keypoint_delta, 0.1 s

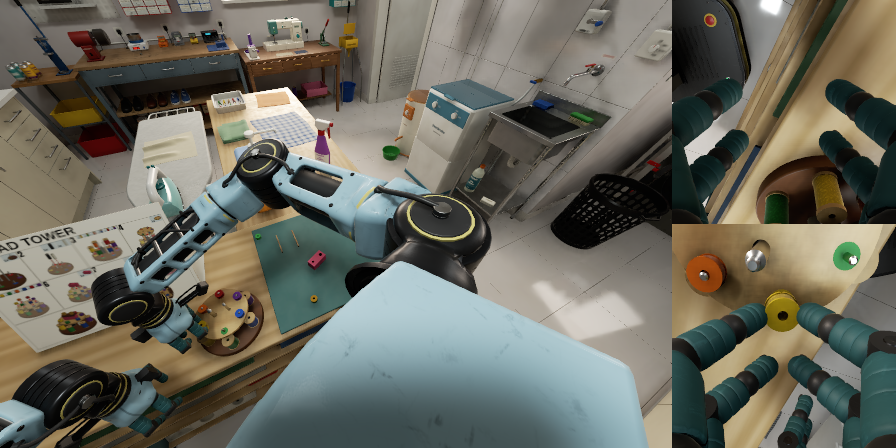R -337 570 140, 0 100 0, 75 0 -66, 16, tips 19 -17 131, 19 15 131, -19 10 129, -19 -12 129. L -373 607 17, 1 100 0, -78 0 62, 48, tips 19 32 131, 19 -32 131, -19 -32 131, -19 32 131. Base. Head -60 50. Camera 684, 0 77 64, 100 0 0

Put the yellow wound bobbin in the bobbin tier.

R500513500511501490488501511t500504499i500494498m500500500r500500500 L500500500503500497496500503t500500500i500500500m500500500r500501500 E500500
